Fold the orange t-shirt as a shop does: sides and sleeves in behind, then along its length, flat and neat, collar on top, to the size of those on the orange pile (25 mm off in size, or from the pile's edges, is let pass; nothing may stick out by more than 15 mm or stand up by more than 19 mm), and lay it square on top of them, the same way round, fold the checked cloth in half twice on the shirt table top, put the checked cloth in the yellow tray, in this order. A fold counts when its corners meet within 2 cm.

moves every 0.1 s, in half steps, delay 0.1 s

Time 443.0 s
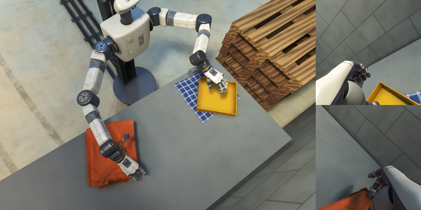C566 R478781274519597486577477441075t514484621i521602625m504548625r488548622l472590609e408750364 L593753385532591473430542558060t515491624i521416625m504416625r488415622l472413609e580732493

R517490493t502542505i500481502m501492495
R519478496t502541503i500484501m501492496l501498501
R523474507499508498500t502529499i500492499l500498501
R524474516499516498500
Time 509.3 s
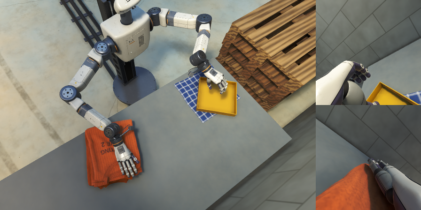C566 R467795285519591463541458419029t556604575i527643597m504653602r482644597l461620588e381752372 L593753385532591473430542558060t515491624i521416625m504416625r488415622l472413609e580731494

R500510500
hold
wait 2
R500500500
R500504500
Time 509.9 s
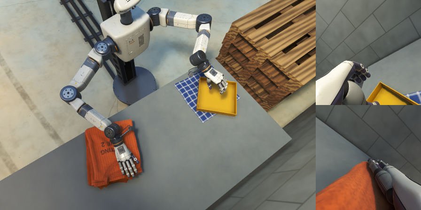C566 R467796285519591463541458419029t556604575i527643597m504653602r482644597l461620588e381753372 L593753385532591473430542558060t515491624i521416625m504416625r488415622l472413609e580731494

R500510500
R500512500
R500512500
R500512500
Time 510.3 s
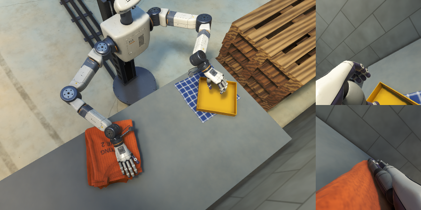C566 R467798285519591463541458419029t556604575i527643597m504653602r482644597l461620588e381753372 L593753385532591473430542558060t515491624i521416625m504416625r488415622l472413609e580731494

R500514500
R500512500
R500512500498500501500
R500514500
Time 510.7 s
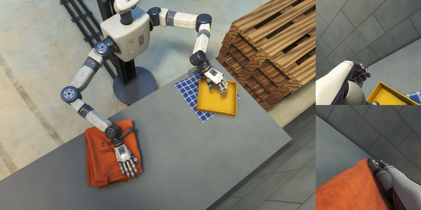C566 R467800285519591462541458419029t556604575i527643597m504653602r482645597l461621588e381754372 L593753385532591473430542558060t515491624i521416625m504416625r488415622l472413609e580731494

R500516500l499503496
R500518500500500500500l499503495
R500520500i499500500l499503495
Rl499500498
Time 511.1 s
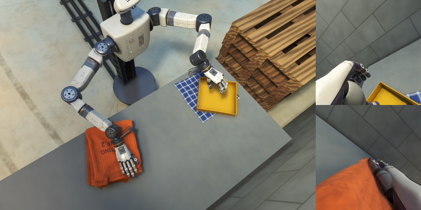C566 R467801285519590461540457419029t555604574i527644596m504653602r482645597l461622587e381755372 L593753385532591473430542558060t515491624i521416625m504416625r488415622l472413609e580731494

R499502498r500500501l499500497
hold
Ri500499501l499502494
Rl500501499
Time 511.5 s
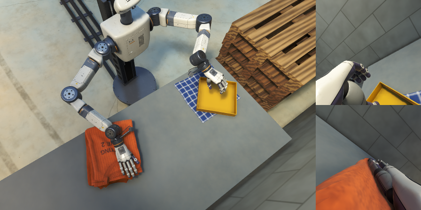C566 R467801285519590462540457419029t555604574i526644596m504653602r482645597l460622584e381755372 L593753385532591473430542558060t515491624i521416625m504416625r488415622l472413609e580731494

Rl500502500
Rt501499500i501500501l500502500
R500502500l501499502
R500492500
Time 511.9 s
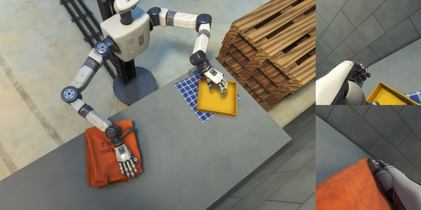C566 R467801285519590462540457419029t555604574i527644597m504653602r482645597l460625582e381755372 L593753385532591473430542558060t515491624i521416625m504416625r488415622l472413609e580731494

R501480502i500500499
R504464502i500501498
R507448508503500501500
R515436514t499501500i500501498
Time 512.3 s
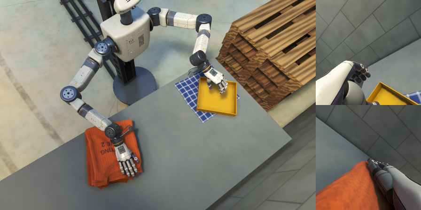C566 R467796286519590462541457419029t556603574i527642599m504653602r482645598l461623585e381754372 L593753385532591473430542558060t515491624i521416625m504416625r488415622l472413609e580731494

R526434524504502502500i500502497
R540444537506502503500i500502497
R548456546506502503500
R553468550506500503500
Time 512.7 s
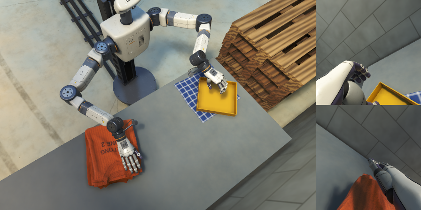C566 R473784292517592465540461417028t556604574i526641600m504653602r482645598l461623585e382751372 L593753385532591473430542558060t515491624i521416625m504416625r488415622l472413609e580731494

R557474553506500503500e533492485
R558478554508502505500e535488484
R558478554506502503500
R559480556506502503500
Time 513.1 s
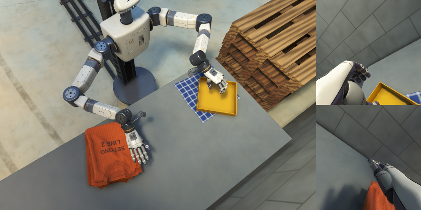C566 R484778303515594469540466415028t555604574i526641600m504653602r482645598l461623585e388749369 L593753385532591473430542558060t515491624i521416625m504416625r488415622l472413609e580731494

R557478553506502503500
R556480555508500505500
R554480552508500505500
R549482548506500503500
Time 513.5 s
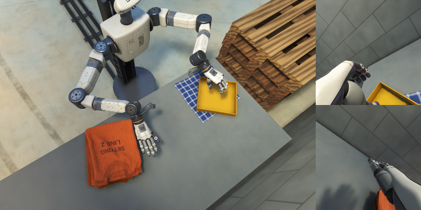C566 R495774314512596473540471413028t555604574i526641600m504653602r482645598l461623585e397748366 L593753385532591473430542558060t515491624i521416625m504416625r488415622l472413609e580731493

R540486539505502501500e539488491
R528490528e526488494
R520492518503500501500
R510498508
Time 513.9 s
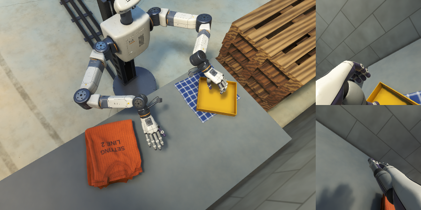C566 R503771321511596476540474412028t555604574i526641600m504653602r482645598l461623585e405746364 L593753385532591473430542558060t515491624i521416625m504416625r488415622l472413609e580731494

hold
R500500500
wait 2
R494502497500498500500
R484504493499494498500
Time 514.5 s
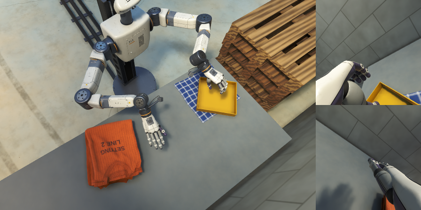C566 R503771322511597477540474412028t555604574i526641600m504653602r482645598l461623585e406746364 L593753385532591473430542558060t515491624i521416625m504416625r488415622l472413609e580731494

R474506487496488498500
R465508484496482498500
R453510479495478496500
R443512474494474494500
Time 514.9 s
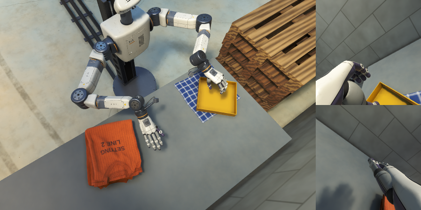C566 R499772320513596476547472416028t555604574i526641600m504653602r482645598l461623585e399747365 L593753385532591473430542558060t515491624i521416625m504416625r488415622l472413609e580731494

R438514469494472494500
R435516469494470494500
R438516469494470494500
R436516470494470494500
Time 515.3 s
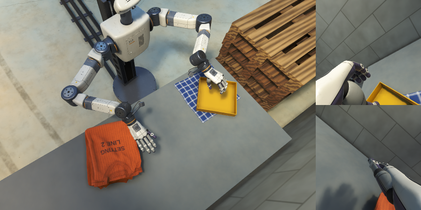C566 R488775314521595476561467428028t555604574i526641600m504653602r482645598l461623585e384748371 L593753385532591473430542558060t515491624i521416625m504416625r488415622l472413609e580731494

R439516471494470494500
R438518469494470494500
R439524468496470493500
R441526467496470493500
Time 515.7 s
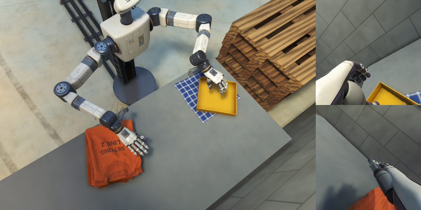C566 R475778308530593477573462444028t555604574i526641600m504653602r482645598l461623585e373748376 L593753385532591473430542558060t515491624i521416625m504416625r488415622l472413609e580731494

R444532468497472495500
R447534469498472497500
R449536469498470497500
R452536470498470497500
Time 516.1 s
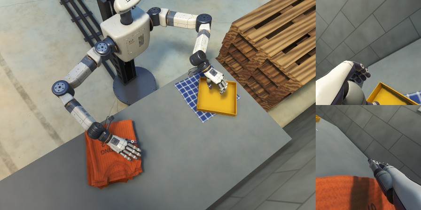C566 R464784302538591482582458460028t555604574i526641600m504653602r482645598l461623585e370750379 L593753385532591473430542558060t515491624i521416625m504416625r488415622l472413609e580731494

R464532479498478497500
R483524491
R497520499
R501518502
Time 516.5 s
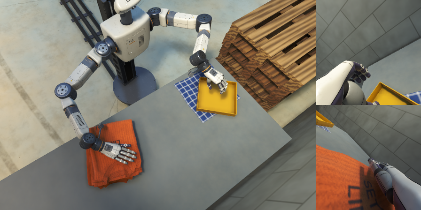C566 R457791298542590487586456473028t555604574i526641600m504653602r482645598l461623585e373753377 L593753385532591473430542558060t515491624i521416625m504416625r488415622l472413609e580731494

R500518500e500494500
R500518500e502498499
R499516498e502502499
R501522502
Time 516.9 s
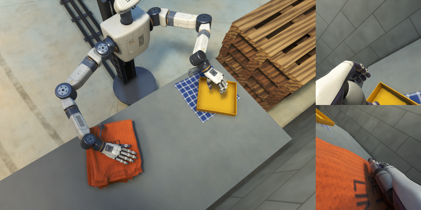C566 R457794298542590487586456473028t555604574i526641600m504653602r482645598l461623585e373753377 L593753385532591473430542558060t515491624i521416625m504416625r488415622l472413609e580731494

R502520499
R500518500
R500512500
hold
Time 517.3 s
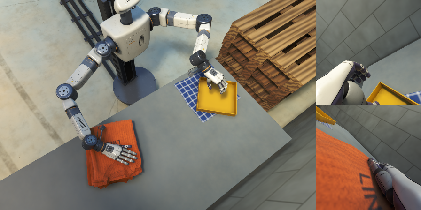C566 R457798298542590487586456473028t555604574i526641600m504653602r482645598l461623585e374754377 L593753385532591473430542558060t515491624i521416625m504416625r488415622l472413609e580731494

R499502498
R495502499
R494502497i501503495
R492500498i501504494
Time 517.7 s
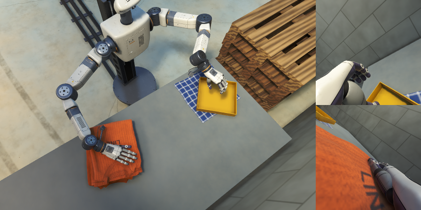C566 R456799298542590487586456473028t555604574i526641600m504653602r482645598l461623585e374755377 L593753385532591473430542558060t515491624i521416625m504416625r488415622l472413609e580731494

R492500498i501504494
R492500498i500504494
R492502498i500502498
R492502498
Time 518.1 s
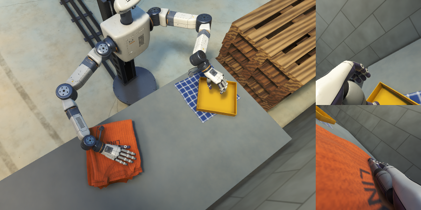C566 R455799297542590487586456473029t555604574i527643598m504653602r482645598l461623585e374754377 L593753385532591473430542558060t515491624i521416625m504416625r488415622l472413609e580731494

R492500498i500501498
R492500498
R494500497i500499500
Ri500499501
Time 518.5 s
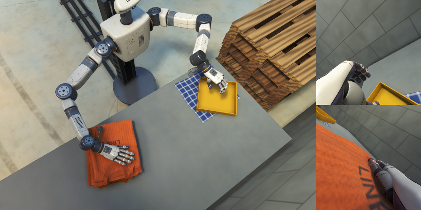C566 R453799297542590487586456473029t555604574i527644596m504653602r483645598l461623585e373754377 L593753385532591473430542558060t515491624i521416625m504416625r488415622l472413609e580731494

hold
hold
R500490500
R500478500
R495464503500502500500
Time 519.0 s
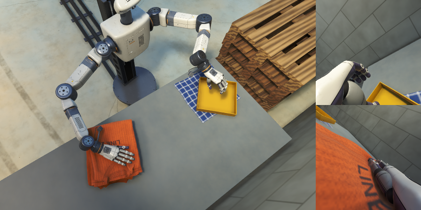C566 R453798296542590487586456473029t555604574i527644596m504653602r483645598l461623585e373754377 L593753385532591473430542558060t515491624i521416625m504416625r488415622l472413609e580731494

R485456506501504502500
R470448513501508502500
R457448521502512503500
R445454525502514503500
